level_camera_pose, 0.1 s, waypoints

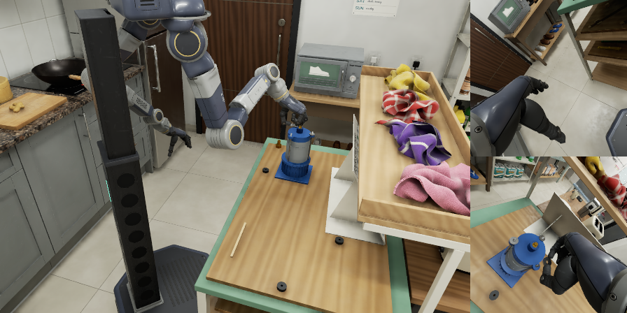R 232 601 1179, 0 100 0, 100 0 -4, 7, tips 18 31 107, 18 61 108, 7 45 64, -10 42 58, -22 41 52. L -251 858 1422, 0 100 0, -72 0 -70, 96, tips 15 12 123, 21 -106 124, 4 -106 125, -13 -107 122, -28 -104 102. Base. Camera 1655, 1 53 85, 100 -2 0
R558650545500600500600500496007t500500500i500500500m500500500r500500500l500500500 L437714606500600500428500430096t500500500i500500500m500500500r500500500l500500500 B500500500

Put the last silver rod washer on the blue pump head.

R558652545500600500600500496000t500502499i500496498l501499501 L437714605500600500427500431096
